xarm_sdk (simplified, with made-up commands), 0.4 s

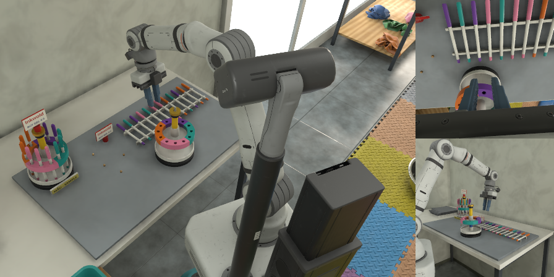R 530 163 164, -19 -9 -98, 41 -91 0, 22. Base. Camera -465 499 1033, 62 -35 -70, -43 -90 6
arm.set_servo_cartesian([530.5, 163.3, 163.6, -180.0, 12.1, 24.3])
arm.set_gripper_position(167)
base.move(0.0, 0.0, 0.0)

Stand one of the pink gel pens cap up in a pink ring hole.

arm.set_servo_cartesian([600.6, 180.6, 97.2, -180.0, 17.7, 23.8])
